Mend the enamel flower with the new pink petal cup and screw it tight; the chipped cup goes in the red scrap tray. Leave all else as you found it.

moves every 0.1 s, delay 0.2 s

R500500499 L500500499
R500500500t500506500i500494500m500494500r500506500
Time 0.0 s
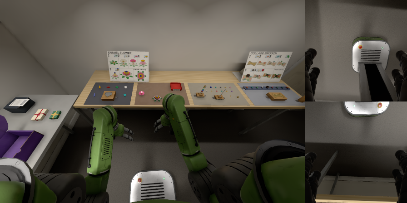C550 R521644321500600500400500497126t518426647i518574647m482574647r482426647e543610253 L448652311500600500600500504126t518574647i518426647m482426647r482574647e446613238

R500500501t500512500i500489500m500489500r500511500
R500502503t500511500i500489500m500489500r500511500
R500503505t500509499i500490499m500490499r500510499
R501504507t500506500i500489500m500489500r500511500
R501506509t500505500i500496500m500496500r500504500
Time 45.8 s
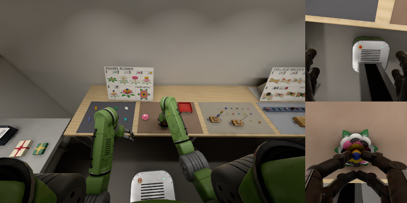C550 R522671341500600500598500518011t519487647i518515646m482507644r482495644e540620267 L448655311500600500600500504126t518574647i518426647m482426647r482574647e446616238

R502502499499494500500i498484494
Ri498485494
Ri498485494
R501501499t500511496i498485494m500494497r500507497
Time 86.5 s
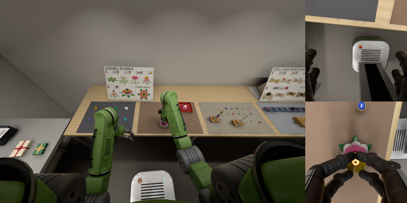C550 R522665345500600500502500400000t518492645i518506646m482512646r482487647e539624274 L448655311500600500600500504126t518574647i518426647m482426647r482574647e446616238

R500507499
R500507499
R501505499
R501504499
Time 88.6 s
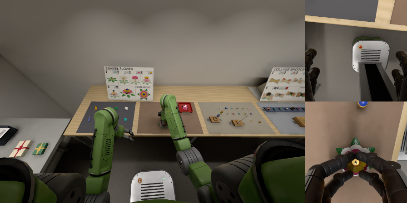C550 R522672345500600500502500400000t518492645i518506645m482512646r482487647e539628273 L448655311500600500600500504126t518574647i518426647m482426647r482574647e446616238

Ri500508501
Ri500503500m500502500r500498500
hold
R500498499t500498500i500501500m500501500r500499500
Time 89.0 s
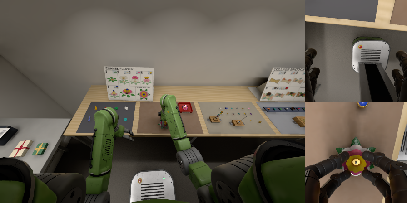C550 R522672345500600500502500400021t518482646i518519646m482519647r482481646e539628273 L448655311500600500600500504126t518574647i518426647m482426647r482574647e446616238

R500496499
R501493499t500499500
R503489499500499500500
R508487497500494500500
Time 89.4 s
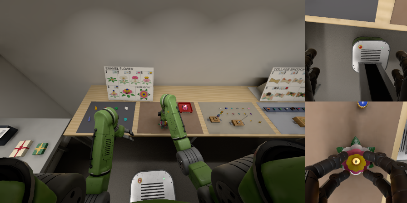C550 R522670345500600500502500400024t518480646i518520646m482520647r482480646e539627273 L448655311500600500600500504126t518574647i518426647m482426647r482574647e446616238

R517490494500485500500
R525495492500474500500
R530499491500462500500
R531501491500454500500
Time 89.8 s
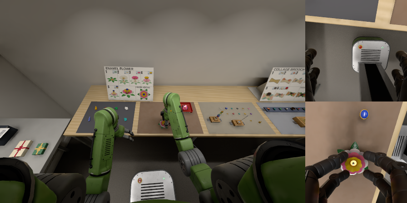C550 R528666343500600500524500403024t518480646i518520646m482520647r482480646e541624270 L448655311500600500600500504126t518574647i518426647m482426647r482574647e446616238

R529502492500450500500
R526502492500449499500
R521502493500452499500
R516501495500459500500
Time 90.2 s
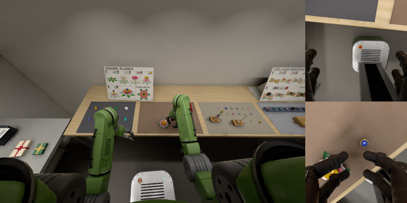C550 R539667340499600500576500435024t518480646i518520646m482520647r482480646e543622266 L448655311500600500600500504126t518574647i518426647m482426647r482574647e446616238

R510501496500470500500
R506500497500481500500
R503500498
hold
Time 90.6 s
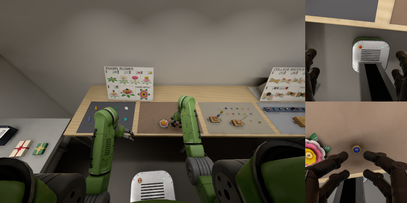C550 R545668338500600500599500486024t518480646i518520646m482520647r482480646e545619263 L448655311500600500600500504126t518574647i518426647m482426647r482574647e446616238

R500499499501500499500
hold
R500500499500500500500
hold
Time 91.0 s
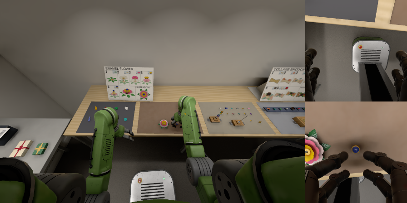C550 R546668338500600500599500488024t518480646i518520646m482520647r482480646e545619262 L448655311500600500600500504126t518574647i518426647m482426647r482574647e446616238

hold
R500505499
R500510499
R500514499
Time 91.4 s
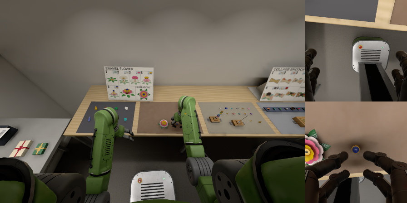C550 R546669338500600500599500488024t518480646i518520646m482520647r482480646e545620262 L448655311500600500600500504126t518574647i518426647m482426647r482574647e446616238

R500515500
R500511500
R500507499
hold
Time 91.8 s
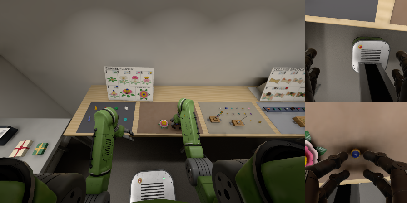C550 R546675338500600500599500488024t518480646i518520646m482520647r482480646e545622262 L448655311500600500600500504126t518574647i518426647m482426647r482574647e446616238

hold
hold
Rt500505500i500496500m500495500r500505500
hold
Rt500505500i500496500m500495500
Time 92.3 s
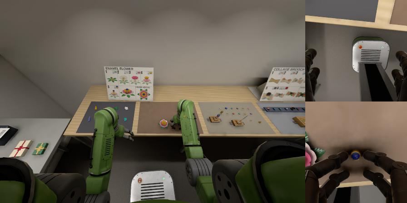C550 R546676338500600500599500488023t518480646i518520646m482520647r482480646e545623262 L448655311500600500600500504126t518574647i518426647m482426647r482574647e446616238

Rt500505500i500496500m500495500r500505500
Rt500502500i500496500m500495500r500505500
Rt500499500i500501500m500495500r500505500
R500500499t500503499i500496499m500497499r500502499
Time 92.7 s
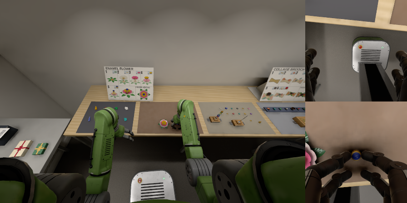C550 R546676338500600500599500488014t518486647i518516647m482514647r482486647e545623262 L448655311500600500600500504126t518574647i518426647m482426647r482574647e446616238

Rt500508497i500491497m500493497r500506497
Rt500511496i500486495m500490495r500510495
Rm500491495
R500497499t500510496i500486494m500493496r500507497
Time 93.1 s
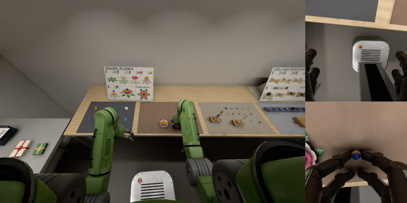C550 R546676338500600500599500488013t518486647i518515647m482509646r482490645e545623262 L448655311500600500600500504126t518574647i518426647m482426647r482574647e446616238

R500492499m500493497
R500485499
R500480499i500486495
R500480499
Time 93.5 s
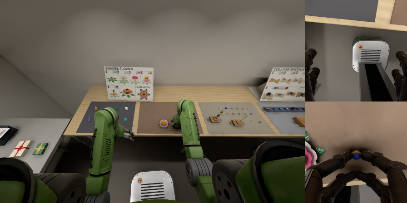C550 R546674338500600500599500488012t518487646i518515646m482506644r482493644e545622262 L448655311500600500600500504126t518574647i518426647m482426647r482574647e446616238

R500483499
R500489499
R500495499
hold
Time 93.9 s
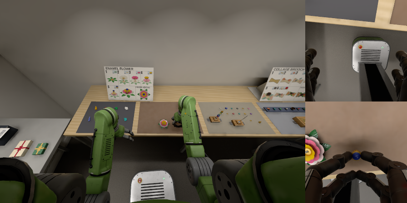C550 R546667338500600500599500488012t518487646i518515646m482506644r482493644e545619263 L448655311500600500600500504126t518574647i518426647m482426647r482574647e446616238

hold
R494499500500496500500
R486498501500490500500
R475498502500484500500
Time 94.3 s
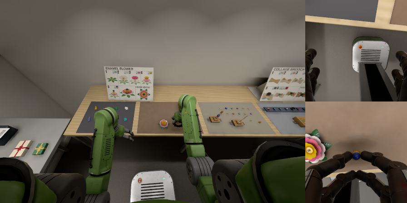C550 R546665338500600500599500488012t518487646i518515646m482506644r482493644e545618263 L448655311500600500600500504126t518574647i518426647m482426647r482574647e446616238

R466499502500479500500
R461498503500476500500
R462498503500477500500
R471498502500482501500
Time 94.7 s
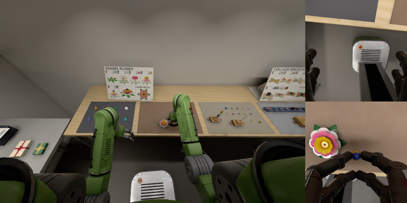C550 R534665340501600500599500514012t518487646i518515646m482506644r482493644e542617266 L448655311500600500600500504126t518574647i518426647m482426647r482574647e446616238

R481498501500487501500
R491499500501493501500
hold
hold
